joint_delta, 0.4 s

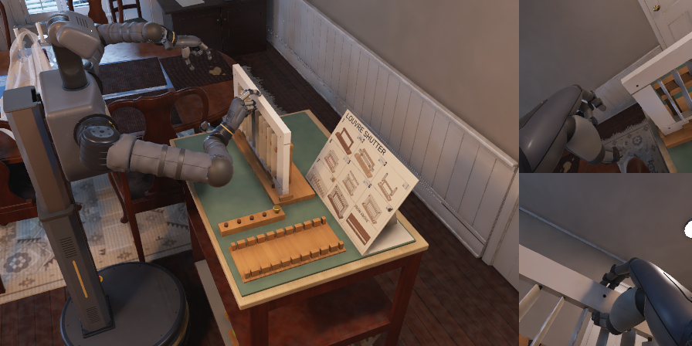R joints 75 26 -107 99 -61 -85 120, 627 -15 289, 98 22 -1, 1 0 100, 37, tips 15 20 124, 23 72 125, 6 72 125, -10 43 56, -22 42 51. L joints 91 74 -71 131 53 -76 62, 518 285 326, 35 2 -94, -94 -5 -35, 43, tips 15 -7 124, 15 -86 125, 6 -43 74, -10 -40 66, -22 -39 59. Torso joints 733. Base. Camera 47 -1435 1191, 30 72 -63, 92 -39 -1

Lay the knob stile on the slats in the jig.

R494497499492494499505485t502529491i499486497m500486496r501500500l500500500 L500500500500500500500501t500500500i500500500m500500500r500500500l500500500
